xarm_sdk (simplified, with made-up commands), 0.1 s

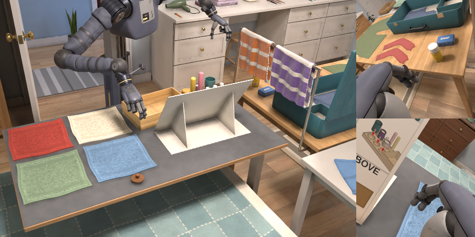R 399 -488 128, 11 7 -99, 85 -52 6, 56, tips 15 11 124, 24 82 125, 6 82 125, -10 41 66, -22 39 59. L 399 351 223, 8 -16 -98, -98 -18 -5, 78, tips 15 0 124, 24 -93 126, 6 -93 125, -10 -40 66, -21 -39 59. Base. Camera 1239 -1654 1004, -41 74 -53, 87 50 3
right.set_servo_cartesian([398.7, -487.6, 128.2, 176.6, -7.1, 58.9])
right.set_gripper_position(499)
right.move_thumb(15.1, 10.8, 124.4)
right.move_index(24.2, 82.0, 125.1)
right.move_middle(6.2, 82.3, 125.2)
right.move_ring(-9.9, 40.6, 66.3)
right.move_little(-21.5, 39.3, 59.4)
left.set_servo_cartesian([399.2, 351.0, 223.0, -176.8, -9.9, -80.3])
left.set_gripper_position(688)
left.move_thumb(14.9, -0.4, 124.3)
left.move_index(24.1, -93.0, 125.6)
left.move_middle(6.3, -93.2, 125.3)
left.move_ring(-9.8, -40.0, 66.0)
left.move_little(-21.1, -38.6, 59.5)
base.move(0.0, 0.0, 0.0)

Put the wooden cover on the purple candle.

right.set_servo_cartesian([416.9, -534.3, 135.1, 175.2, -6.3, 55.6])
right.set_gripper_position(502)
right.move_thumb(15.2, 10.8, 124.4)
right.move_index(24.2, 82.2, 125.1)
right.move_middle(6.3, 82.6, 125.3)
right.move_ring(-9.9, 40.6, 66.5)
right.move_little(-21.4, 39.3, 59.4)
left.set_servo_cartesian([399.1, 351.1, 222.7, -176.8, -9.9, -80.3])
left.set_gripper_position(689)
left.move_thumb(15.0, -0.5, 124.3)
left.move_index(24.1, -93.1, 125.6)
left.move_middle(6.2, -93.4, 125.3)
left.move_ring(-9.8, -39.9, 66.0)
left.move_little(-20.8, -38.6, 59.5)
